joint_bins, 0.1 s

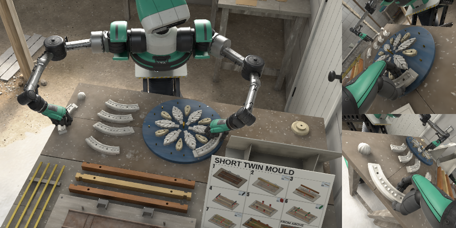R joints 106 87 -95 80 127 -95 -100, 422 -478 17, 0 0 -100, -6 100 0, 32, tips 15 23 124, 24 70 125, 6 70 125, -10 40 65, -22 39 59. L joints 100 47 -83 70 124 -95 -94, 554 231 35, 3 -2 -100, 47 88 -1, 29, tips 14 -26 124, 24 -70 125, 6 -71 125, -10 -43 56, -22 -42 51. Torso joints 163. Base. Camera 1579 -47 1309, -68 5 -73, 5 100 1

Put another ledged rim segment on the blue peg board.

128 128 128 128 128 128 128 39 128 132 126 128 125 127 128 126 127 128 128 128 128 128 128 128 128 128 128 128 128 128 42 126 139 132 129 122 130 128 122 130 128 128 128 128 128 128 128 128 128 128
